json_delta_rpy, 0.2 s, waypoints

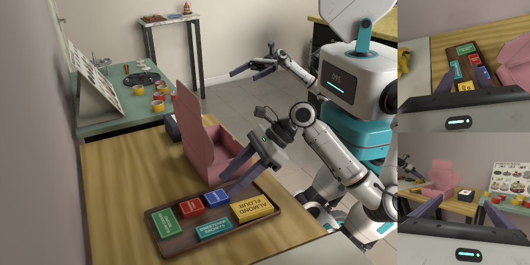R 342 -402 151, 86 50 -7, 50 -86 -9, 128. L 608 278 124, 74 -3 -68, 0 -100 5, 54. Base. Camera 777 951 673, -13 -86 -49, -98 20 -8

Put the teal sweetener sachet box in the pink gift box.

{"right": {"position": {"x": -0.1, "y": 0.0, "z": -0.1}}, "left": {"position": {"x": 17.7, "y": 21.2, "z": -10.8}, "rotation": {"roll": 2.0, "pitch": 3.5, "yaw": 7.2}}, "base": {"forward": 0.1, "left": 0.0, "turn_left": 0.0}}
